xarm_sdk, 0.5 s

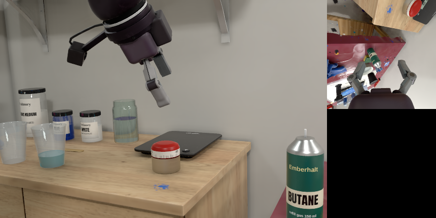R 783 385 206, 49 25 -84, 33 84 44, 70. Camera 619 -129 264, 29 94 -16, 95 -30 -5
arm.set_servo_cartesian([783.4, 385.3, 206.1, 152.1, 18.9, 149.0])
arm.set_gripper_position(848)

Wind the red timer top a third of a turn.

arm.set_servo_cartesian([794.5, 472.3, 228.2, 137.7, 10.0, 133.1])
